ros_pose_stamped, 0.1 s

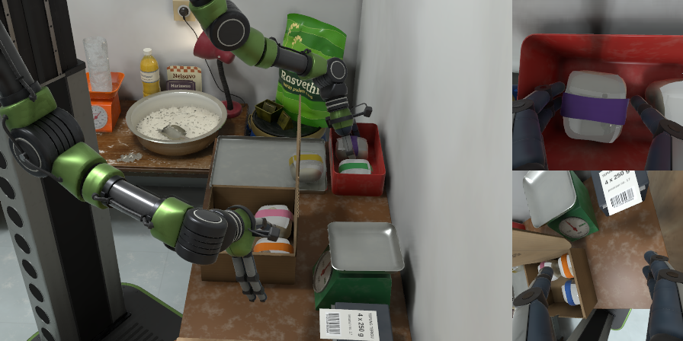R 582 -6 187, 17 44 -88, 40 -85 -35, 126, tips 0 -75 146, 12 74 147, -12 74 147. L 419 630 36, 24 32 -92, 56 -82 -14, 94, tips 0 57 145, 12 -54 146, -12 -54 147. Base. Camera 1142 -751 1098, -49 63 -60, 79 61 0
right_pose: {position: {x: 0.5821, y: -0.0059, z: 0.1869}, orientation: {x: -0.952, y: -0.182, z: -0.130, w: 0.208}}
right_gripper: {position: 0.1261}
right_thumb: {thumb_x: 0.0000, thumb_y: -0.0749, thumb_z: 0.1456}
right_index: {index_x: 0.0115, index_y: 0.0737, index_z: 0.1467}
right_middle: {middle_x: -0.0115, middle_y: 0.0737, middle_z: 0.1467}
left_pose: {position: {x: 0.4189, y: 0.6302, z: 0.0364}, orientation: {x: -0.940, y: -0.276, z: -0.161, w: 0.121}}
left_gripper: {position: 0.0942}
left_thumb: {thumb_x: 0.0000, thumb_y: 0.0570, thumb_z: 0.1451}
left_index: {index_x: 0.0115, index_y: -0.0541, index_z: 0.1462}
left_middle: {middle_x: -0.0115, middle_y: -0.0543, middle_z: 0.1467}
base: {forward: 0.0000, left: 0.0000, turn_left: 0.000}

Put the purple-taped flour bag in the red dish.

right_index: {index_x: 0.0115, index_y: 0.0736, index_z: 0.1468}
right_middle: {middle_x: -0.0115, middle_y: 0.0736, middle_z: 0.1468}
left_pose: {position: {x: 0.4196, y: 0.6298, z: 0.0380}, orientation: {x: -0.940, y: -0.276, z: -0.161, w: 0.121}}
left_gripper: {position: 0.0934}
left_thumb: {thumb_x: 0.0000, thumb_y: 0.0560, thumb_z: 0.1451}
left_index: {index_x: 0.0115, index_y: -0.0538, index_z: 0.1462}
left_middle: {middle_x: -0.0115, middle_y: -0.0540, middle_z: 0.1467}
